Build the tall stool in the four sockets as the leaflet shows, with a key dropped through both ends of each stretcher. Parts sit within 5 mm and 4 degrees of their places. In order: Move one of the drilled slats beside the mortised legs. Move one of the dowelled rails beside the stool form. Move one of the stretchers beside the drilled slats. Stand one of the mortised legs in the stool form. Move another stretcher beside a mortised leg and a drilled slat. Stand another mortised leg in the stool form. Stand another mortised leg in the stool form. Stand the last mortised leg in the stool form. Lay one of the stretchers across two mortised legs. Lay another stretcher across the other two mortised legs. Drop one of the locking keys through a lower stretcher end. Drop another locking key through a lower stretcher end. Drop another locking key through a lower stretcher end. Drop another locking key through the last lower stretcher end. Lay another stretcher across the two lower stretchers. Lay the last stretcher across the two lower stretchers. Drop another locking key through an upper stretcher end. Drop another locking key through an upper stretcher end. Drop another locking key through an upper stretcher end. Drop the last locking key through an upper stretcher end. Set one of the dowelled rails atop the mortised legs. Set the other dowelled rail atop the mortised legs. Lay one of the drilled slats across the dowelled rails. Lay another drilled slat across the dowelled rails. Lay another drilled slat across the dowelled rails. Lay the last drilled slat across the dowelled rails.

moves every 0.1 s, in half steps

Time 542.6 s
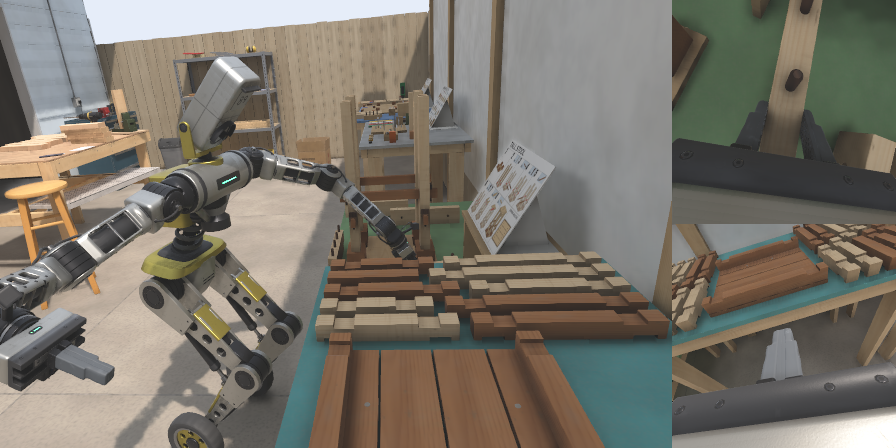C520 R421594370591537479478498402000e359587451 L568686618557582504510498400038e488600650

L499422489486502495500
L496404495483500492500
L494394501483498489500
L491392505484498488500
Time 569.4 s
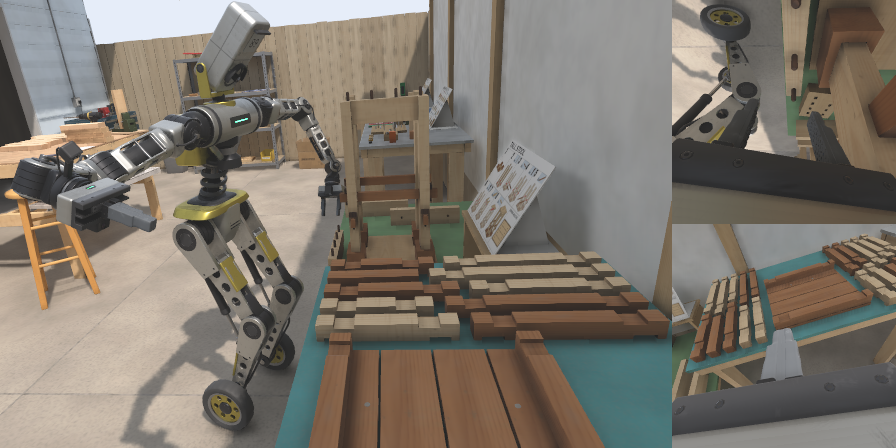C520 R426556415591537479478499402000e365550496 L484657701489587451594494467059e459545737

L517582544522470504500
L518578542522472502500
L515564537519476502500
L510546526514482501500
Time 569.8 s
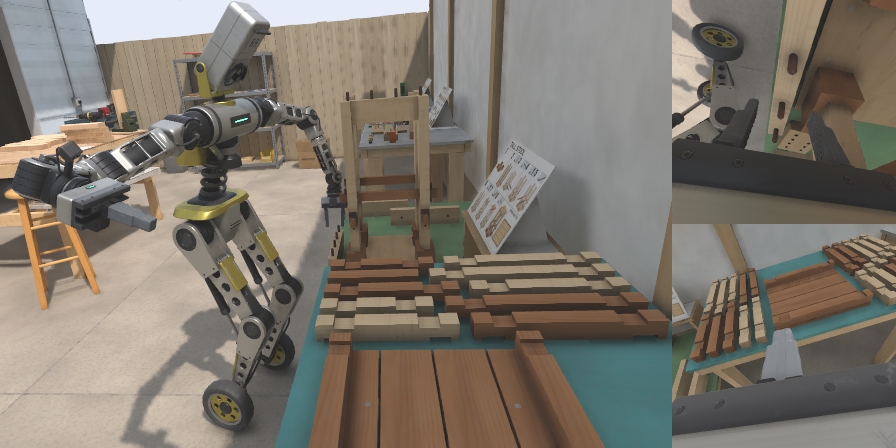C520 R426556415591537479478498402000e365549496 L488674710495593464599500488059e466554732

L506524512
L502508504503498500500
hold
hold
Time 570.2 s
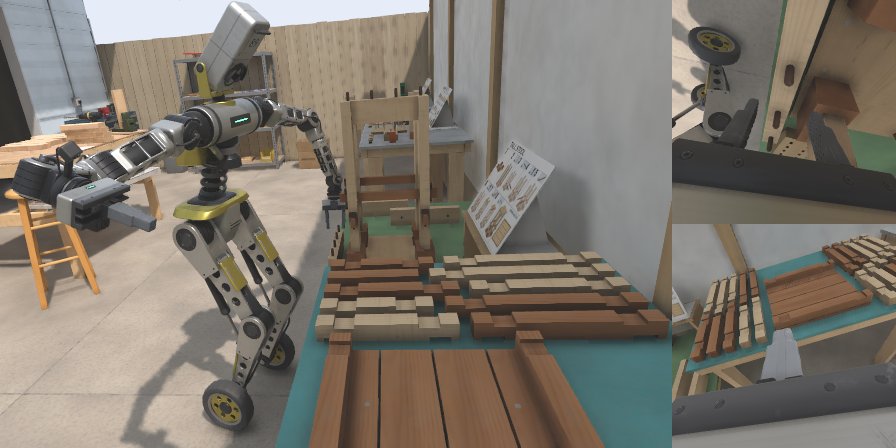C520 R426556415591537479478498402000e365549496 L488676711496594466600500490059e467556731

L499522492
L498546483
L497558478
L498558480
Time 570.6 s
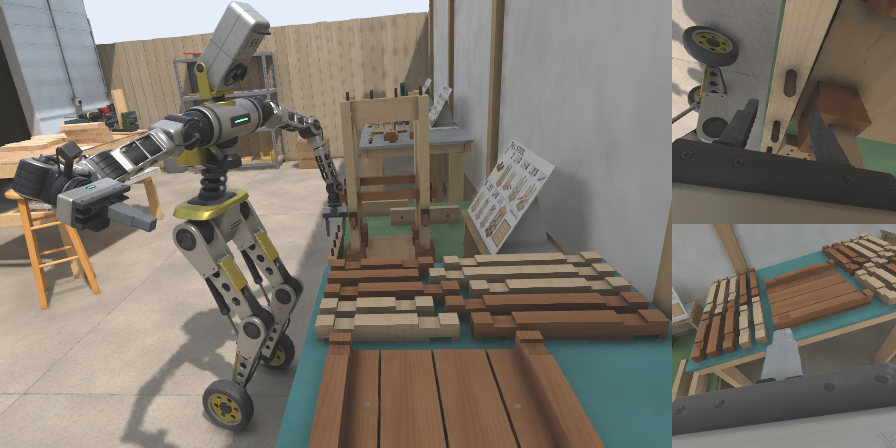C520 R426556415591537479478499402000e365549496 L488686708496594466600501490059e468564727

L498554480
L498550480
L499540484
L499530489
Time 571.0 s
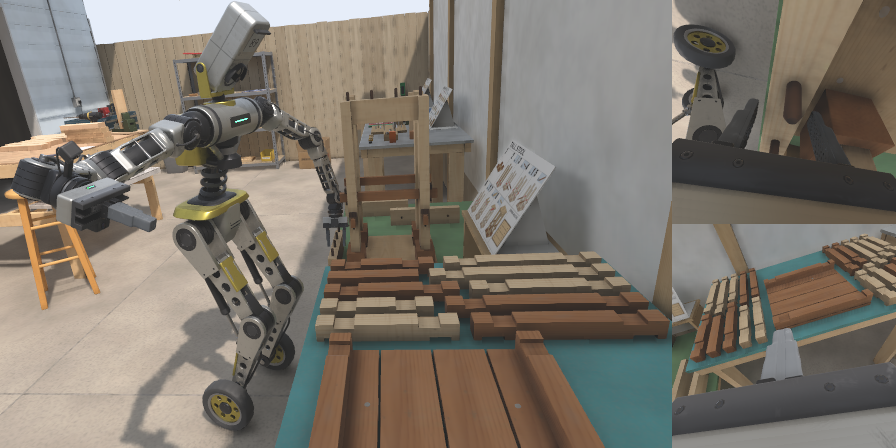C520 R426556415591537479478499402000e365549496 L487696704496594466600501490059e468574721

L498522493
L499514494
L500508497
hold
